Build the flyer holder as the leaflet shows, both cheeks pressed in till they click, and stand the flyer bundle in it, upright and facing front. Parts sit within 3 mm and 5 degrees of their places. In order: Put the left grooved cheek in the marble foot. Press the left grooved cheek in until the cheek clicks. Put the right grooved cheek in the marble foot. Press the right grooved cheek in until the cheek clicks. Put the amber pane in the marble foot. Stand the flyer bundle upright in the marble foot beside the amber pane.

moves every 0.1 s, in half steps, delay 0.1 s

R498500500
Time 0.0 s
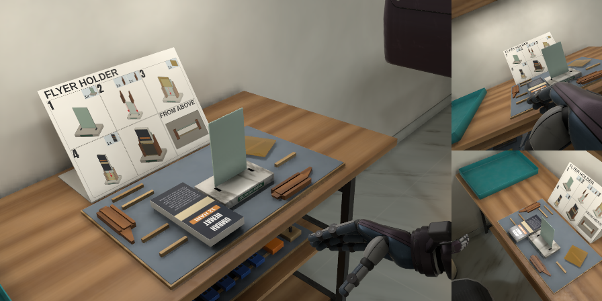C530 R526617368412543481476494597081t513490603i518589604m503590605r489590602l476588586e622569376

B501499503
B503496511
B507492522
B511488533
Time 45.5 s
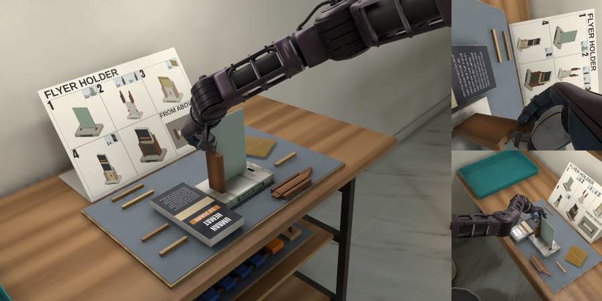C530 R478622469535584541415510552011t514528603i518549604m503555605r489550602l477552592e544553434

Rt499499501i500499501m500498500r500498500l500498500
Rt499497501i500501501r500498500
Ri500502501l500499500
R500494498t500499500l500499500
R491478494t500501500i499500500m500499500
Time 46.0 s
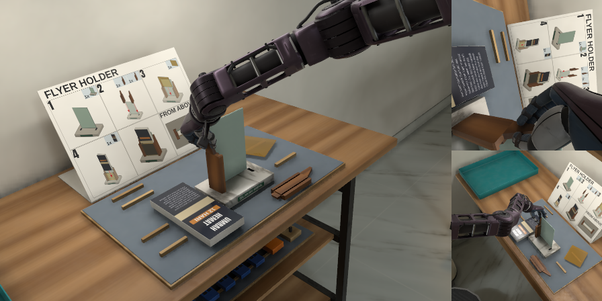C530 R478621469535584541415510552012t513526604i518548604m503554605r489547602l477549592e544552435

R482460489500500502500t501500500i500500499m500501500r500502500l500502500
R475452478497504506500t500496500i500505500m500505500r500508500l500508500
R480452473494508509500t500482501i501520501m500517500r500518500l500518501
R506448487489516517500t499480501i500523501m500518500r500523500l500524500
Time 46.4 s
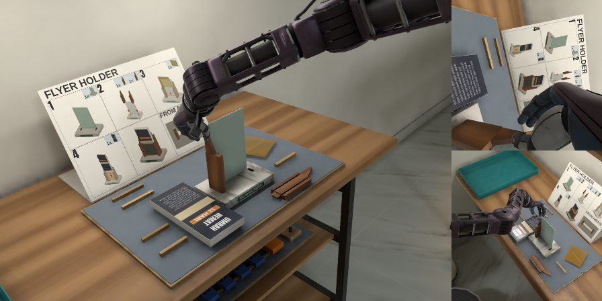C530 R474614466534585539416508554018t513524604i518552604m503557605r489552602l477554592e543550435

R537442508484522522500i500517501l500515500
R569444525482524525500i500508500r500510500l501506499
R586452530482524525500t500497500i500503500l501503499
R602470532484524524500l500503499e612468546
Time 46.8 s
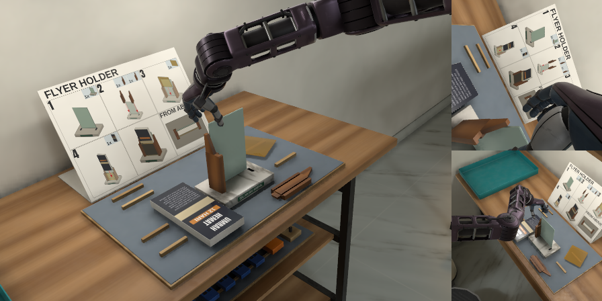C530 R482604468525593526423502564054t512506605i518573606m503573605r489573602l477573592e553545442

R608486531484524522500
R613508530487520520500
R611528530489518517500
R603548527492514513500
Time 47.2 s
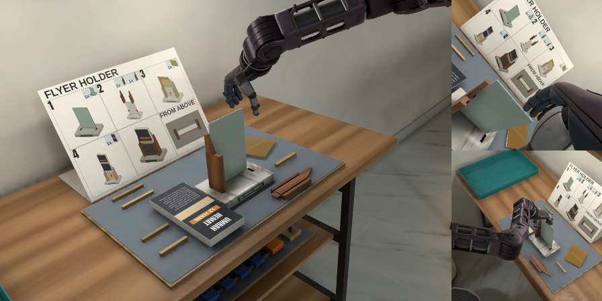C530 R502603474513598515434498575056t512505605i518573605m503574605r489574602l477576591e575540450

R596560523494512511500
R586574518496510510500
R577584514499508508500
R567596513
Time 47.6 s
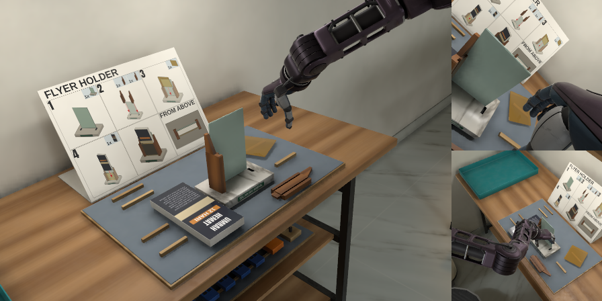C530 R520615479507599510440496580056t512505605i518573605m503574605r489574602l477576591e589538450

R557598511502504502500
R550604506502504502500
R540600502502502502500
R524566500
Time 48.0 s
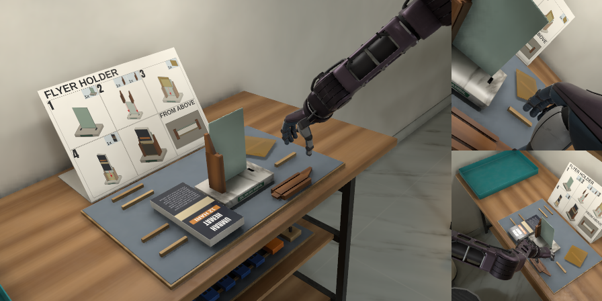C530 R531635481505599510443494582056t512505605i518573605m503574605r489574602l477576591e591545448

hold
R500502498
hold
hold
hold
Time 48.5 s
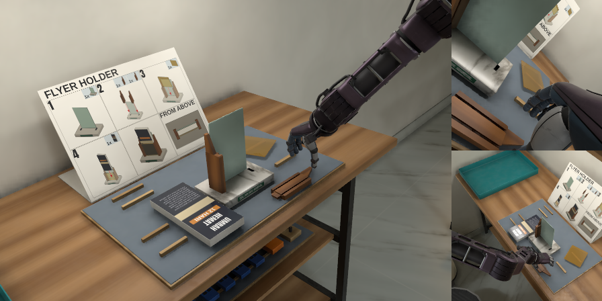C530 R534641481504599511442494582056t512505605i518573605m503574605r489574602l477576591e590550446

hold
R498498500
R496498499
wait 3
R502524500502504500500e485516496
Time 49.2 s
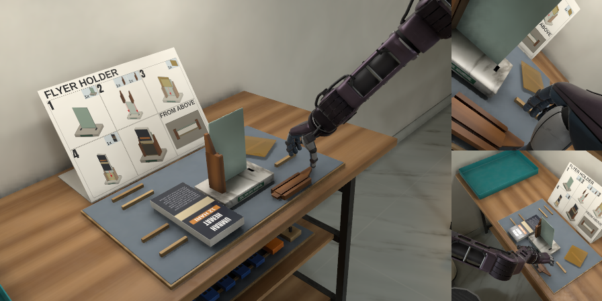C530 R533641481504599511442494582056t512505605i518573605m503574605r489574602l477576591e590550446

R502548502502510500500
R500558502500510500500
R500548500500508500500
R502536498
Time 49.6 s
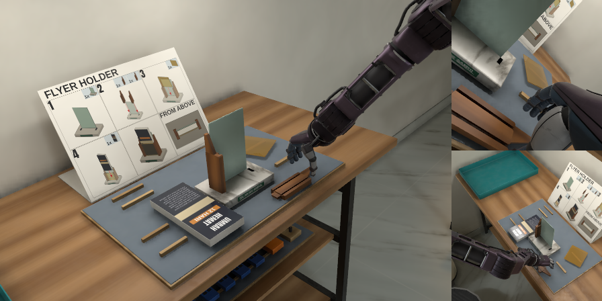C530 R533649482505599511446493584056t512505605i518573605m503574605r489574602l477576591e586555445

R500526498
R500514498
hold
hold
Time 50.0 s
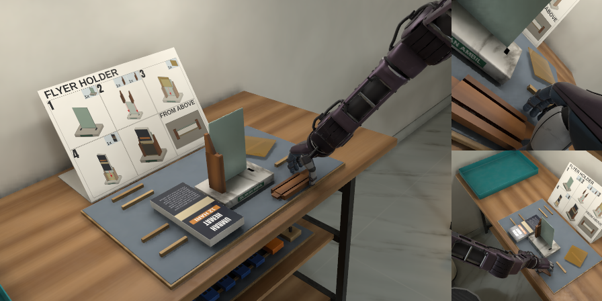C530 R533655482505599511448493585056t512505605i518573605m503574605r489574602l477576591e583560442

hold
R498498498
R495498495
hold
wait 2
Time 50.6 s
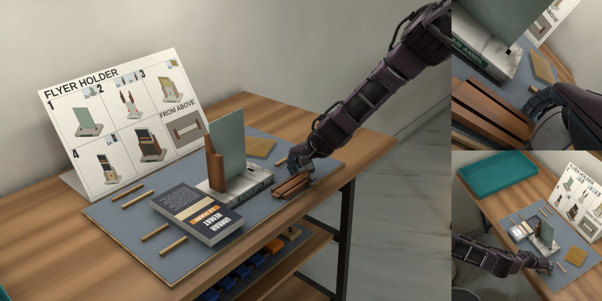C530 R533655482505599511448493585056t512505605i518573605m503574605r489574602l477576591e583560442

hold
hold
hold
R501498496
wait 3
R500500498i500488500m500508500r500508500l500507497
Ri501492502
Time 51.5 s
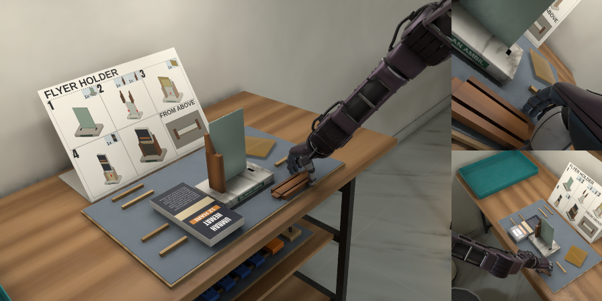C530 R533655481505599511448493585056t512505605i518573605m503574605r489574602l477576591e583560442

Ri501492502l500505498
Ri500491501
Ri500488499m500501500
Ri499486498r500501500
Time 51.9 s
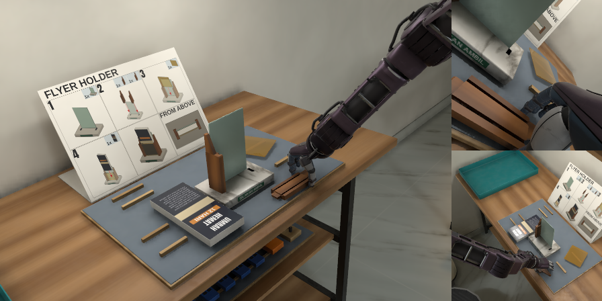C530 R533655481505599511448493585054t512505605i519562608m503581605r489582602l476583589e583560442

Ri499486497
Ri499485496
Ri499484495
Ri498484494
